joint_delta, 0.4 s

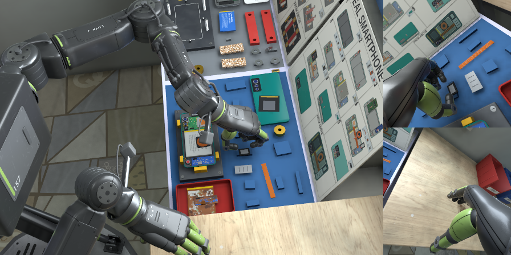R joints 100 43 -68 110 -108 98 -119, 491 -155 175, 0 0 -100, 100 0 0, 96, tips 15 -12 123, 21 106 124, 4 106 125, -13 107 122, -28 104 102. L joints 89 42 -85 101 54 -84 75, 567 195 17, 0 -1 -100, -96 -27 0, 14, tips 17 -26 107, 17 -68 107, 6 -43 74, -10 -40 66, -21 -39 60. Torso joints 260. Base. Camera 740 -680 1264, -20 58 -79, 97 20 -9

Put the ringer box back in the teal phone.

L494497498499495499507500t500500500i500500500m500500500r500500500l500500500 B500500500
